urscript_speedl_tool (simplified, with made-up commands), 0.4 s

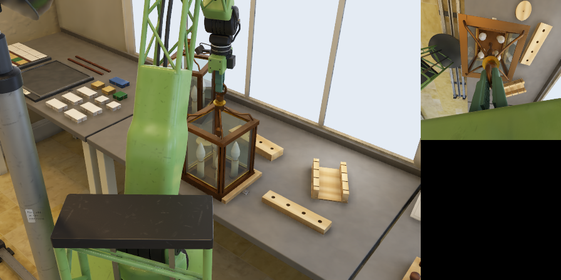R 42 675 1330, 0 100 1, 31 -1 95, 7. Base. Camera 1029, 1 54 84, 100 -2 0

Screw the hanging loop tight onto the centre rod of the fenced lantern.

speedl(in_tool([0.001, 0.002, 0.000, 0.01, -0.01, 1.52]), a=5)
rq_move(244)
set_base([0.000, 0.000, 0.000])
